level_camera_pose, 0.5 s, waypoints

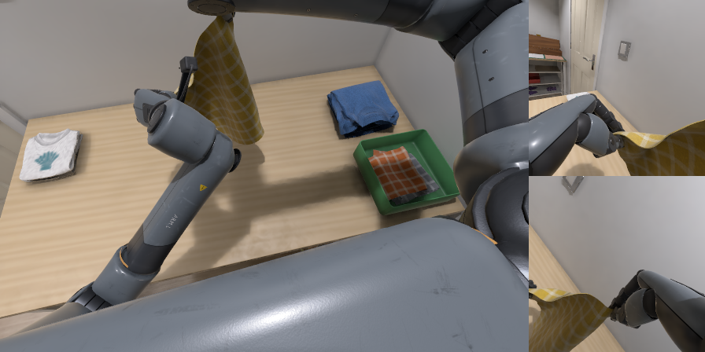R -68 237 437, 18 96 19, -38 -11 92, 0, tips 15 44 123, 24 51 125, 6 51 126, -13 47 121. L -194 386 385, 13 65 75, 99 0 -17, 0, tips 15 -38 124, 24 -51 125, 6 -49 125, -13 -47 121. Base. Camera 667, 0 89 46, 100 0 0
R483559359518596519462489592000t500500500i500500500m500500500r500500500 L451597346513565575599500483000t500500500i500500500m500500500r500500500 B500500500

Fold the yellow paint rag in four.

R487562358519597515462493592000t506528487i498483492m500489494 L451594344521573565595500469000t505471487i499518492m500510494r499500500
